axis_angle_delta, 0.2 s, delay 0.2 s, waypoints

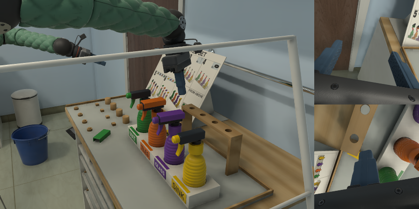R 934 -130 195, 17 -12 -98, -56 -83 1, 0. L 647 503 148, 91 10 -40, 12 -99 1, 78. Base. Camera 752 -969 498, 11 92 -38, 99 -12 0

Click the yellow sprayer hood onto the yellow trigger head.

right position: 3.9 7.6 -6.0; rotation: 0.01 0.00 -1.00 25.9; gripper: 0.0
left position: 0.0 0.0 0.0
base: 0.0 0.0 0.0
